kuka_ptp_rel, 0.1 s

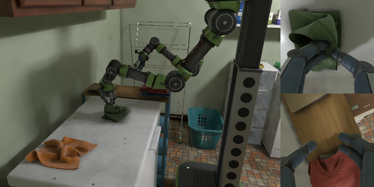R joints 9 11 114 43 -90 105, 604 -217 1022, 42 0 -91, -30 -94 -15, 40, tips 0 -29 146, 12 28 147, -12 28 147. L joints 6 27 79 16 -76 155, 666 248 928, -12 0 -99, 93 -35 -11, 0, tips 0 12 144, 12 -4 146, -12 -5 146. Torso joints 673. Base. Camera 233 1485 1496, 18 -92 -36, -98 -20 2

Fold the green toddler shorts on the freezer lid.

L: PTP_REL {A1 -0.03, A2 0.09, A3 -0.17, A4 -0.01, A5 0.09, A6 0.01}
L: GRIP(0.1)
